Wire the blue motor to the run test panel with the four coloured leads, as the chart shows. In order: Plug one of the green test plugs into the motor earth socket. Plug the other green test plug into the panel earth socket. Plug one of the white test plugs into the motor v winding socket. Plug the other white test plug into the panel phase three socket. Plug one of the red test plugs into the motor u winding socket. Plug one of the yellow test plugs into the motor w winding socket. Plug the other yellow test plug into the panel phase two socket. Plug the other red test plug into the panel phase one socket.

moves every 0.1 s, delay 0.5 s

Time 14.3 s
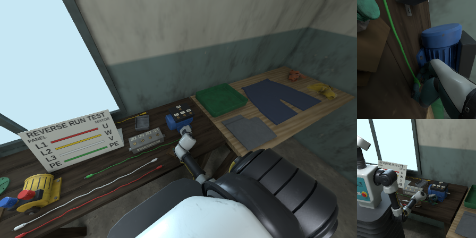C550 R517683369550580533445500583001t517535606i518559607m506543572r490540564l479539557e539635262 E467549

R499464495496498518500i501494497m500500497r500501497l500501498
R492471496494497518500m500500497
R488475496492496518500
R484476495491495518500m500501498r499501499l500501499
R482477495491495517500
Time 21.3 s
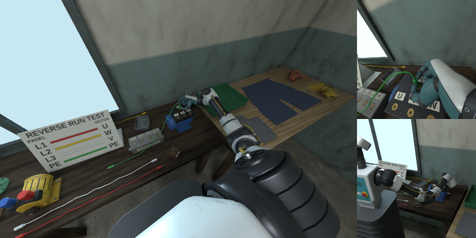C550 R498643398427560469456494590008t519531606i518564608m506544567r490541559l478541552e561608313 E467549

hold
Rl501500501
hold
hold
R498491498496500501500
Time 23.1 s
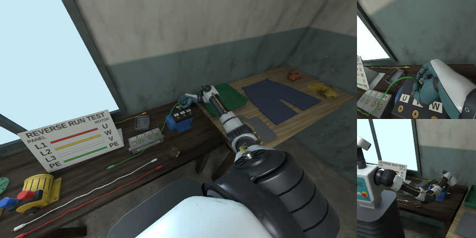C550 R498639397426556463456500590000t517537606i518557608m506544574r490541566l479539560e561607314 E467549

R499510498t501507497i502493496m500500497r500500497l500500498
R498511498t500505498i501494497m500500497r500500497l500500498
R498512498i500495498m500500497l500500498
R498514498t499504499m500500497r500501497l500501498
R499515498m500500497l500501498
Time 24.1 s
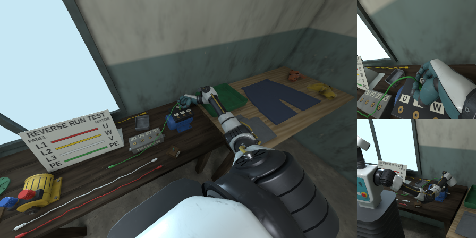C549 R497640398425556464456499590000t519537604i520553606m506544565r490541558l479540553e559608316 E467549

R502504497
R501501497
R500501497i501493498
Rt500508497i501494498
Rt500506497i501495498
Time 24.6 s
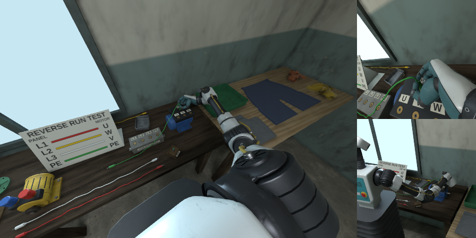C549 R497641399425556464456498590000t519537604i520552604m506545563r490542556l478541551e558608316 E467549

Rt500505498i501496499
hold
Rt500503499i500498500m500500501r500499501l500499501
Rt499499500i499503501m500499505r500498503l501498502
Rt499495502i498509502m500498508r500499505l501499505
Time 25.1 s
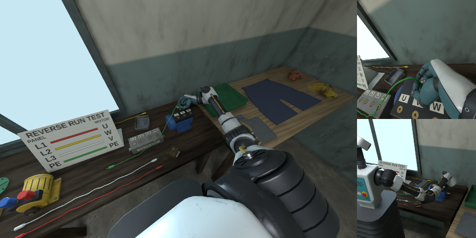C550 R497641397426556464456500590000t519537605i520553606m506545563r490543556l478542551e560608314 E467549

Rt499493503i498510502m500500506r500498506l501498505
Rt499493503i498509501m500500503r500499504
Rt500496500i500504500m500500502r500500502l500500502
Rt500499499i500501500m500500502r500500502l500500502
Rm500500504r500500502
R502495500i500499500m500500503r500500502l501499502
R507491502r500500502
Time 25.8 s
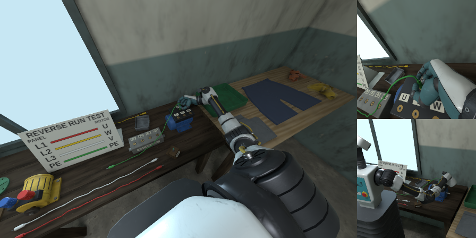C550 R497642397426556463456500590004t518533607i518560608m506543570r490541561l479540555e560608314 E467549

R514484506l500500501
R519478508500500499500r500499501
R522475509500499496500
R521476506500498492500
R515483501500497487500
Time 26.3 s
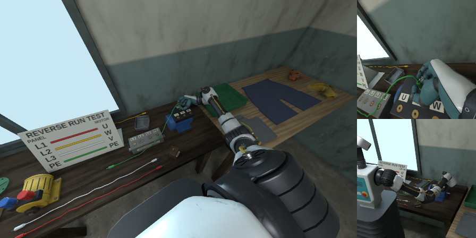C550 R498641397426556463456500590009t518530607i518564608m506543574r490541565l479539559e560607314 E467549

R505493496500497483500
R499499494501499481500
R497500494502501481500
R499498495503502483500
R500497497503502487500
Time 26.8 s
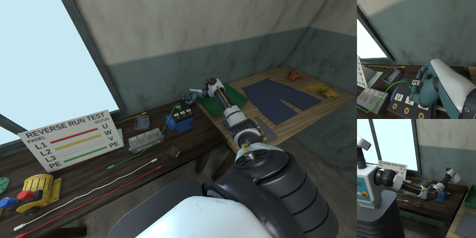C550 R507631401432563462454505589009t518530607i518564608m506543574r490540566l478539559e564601318 E467549

R501496498502501492500
R500497499
R499497499500500499500
hold
hold
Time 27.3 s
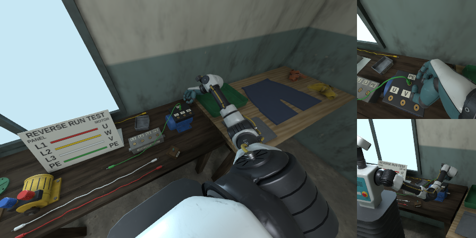C550 R508632399451580464458515589009t518530607i518564608m506543574r490540566l478539559e562603317 E467549

hold
B499506507
B496516518
R498498497 B493528533
B490539544
R496496495 B488548555
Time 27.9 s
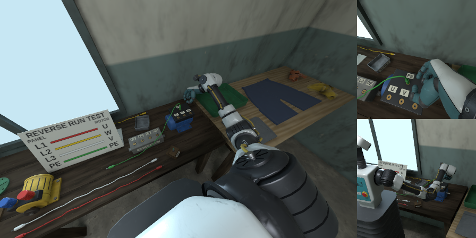C550 R508632399455582465459516590009t518530607i518564608m506543574r490540566l478539559e560604317 E467549

B486555563
B484558567
B483560569
B483559569
B485555565
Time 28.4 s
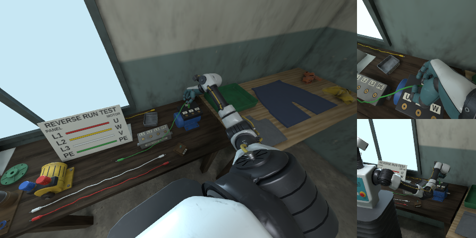C550 R507632398455582465459516590009t518530607i518564608m506543574r490540566l478539559e555604315 E467549

B486550559
B488543550
B492532538
B495522525
B498510512
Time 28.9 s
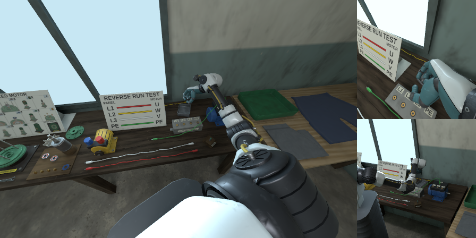C550 R509632399455582465459516590009t518530607i518564608m506543574r490540566l478539559e562604317 E467549

hold
hold
hold
hold
hold
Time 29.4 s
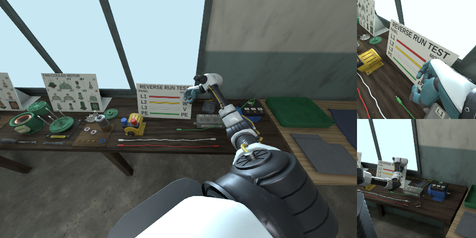C549 R510632400455583465459516590009t518530607i518564608m506543574r490540566l478539559e562604319 E467549

hold
hold
hold
hold
hold
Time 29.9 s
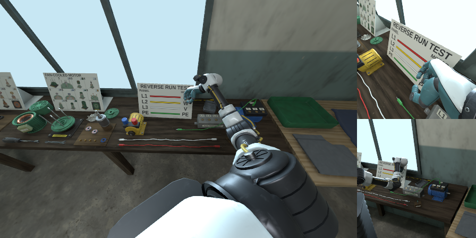C550 R508632399455582465459516590009t518530607i518564608m506543574r490540566l478539559e560604317 E467549

R501506495502503499500
R502515489504507497500
R502526481506511496500
R500532474507514496500
R496537472506515496500
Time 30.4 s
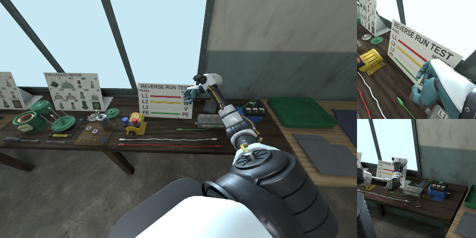C550 R509632399455582465459516590009t518530607i518564608m506543574r490540566l478539559e560604317 E467549

R494538473505515495500
R495537476505515494500
R498535476505516494500
R500536475505515495500
R501535476505513496500
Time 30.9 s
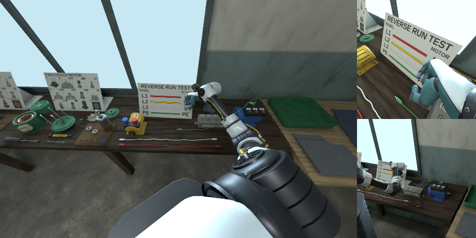C550 R509641394455586477472511595009t518530607i518564608m506543574r490540566l478539559e567609307 E467549

R498531482504509497500
R494525490
R494514497
hold
R499499500501500500500
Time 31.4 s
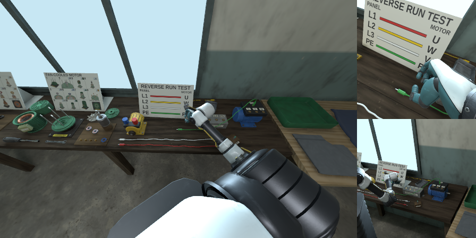C550 R508661382460591497500503600009t518530607i518564608m506543574r490540566l478539559e563625284 E467549

hold
hold
hold
R494510500
R489521501500499500500
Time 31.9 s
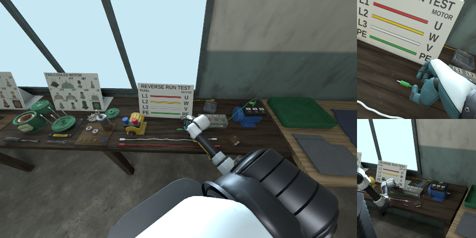C550 R507670379461592502506500600009t518530607i518564608m506543574r490540566l478539559e558629279 E467549

R486527501
R488523501500499500500
R490520500
R492516500
R494510500
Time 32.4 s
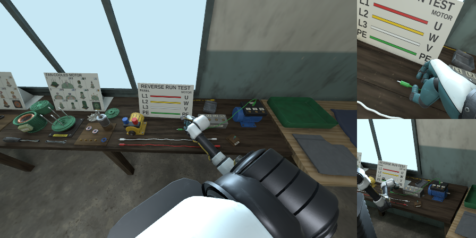C550 R507671379461592503506500600009t518530607i518564608m506543574r490540566l478539559e557629279 E467549

hold
hold
Rt500505500i500495500
R500501499
Ri501495500
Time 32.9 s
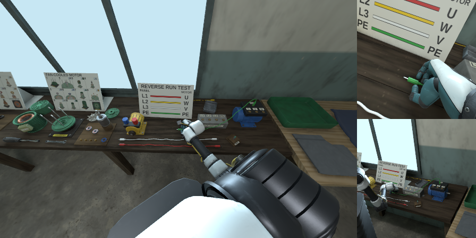C550 R501683379461592502505500600009t518530607i518564608m506543574r490540566l478539559e548632279 E467549

Ri501495500
Rt500499499i501498499
Rt500505497i501493496m500500497r500501498l501500498
Rt501511494i502489493r500500497
Rt501513493i502488493m500500497r500500497l501501497
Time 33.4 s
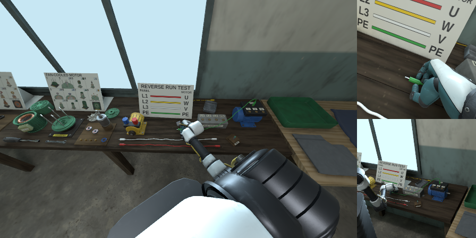C550 R501684380461592502505500600004t518533606i518560608m506543574r490540566l478539559e547632279 E467549

Rt501514493i502487493m500500497r500500497
Rm500500497r500500497l501500498
Rm500500497r500500497l500500498
Rm500500497r500500497l500500498
hold
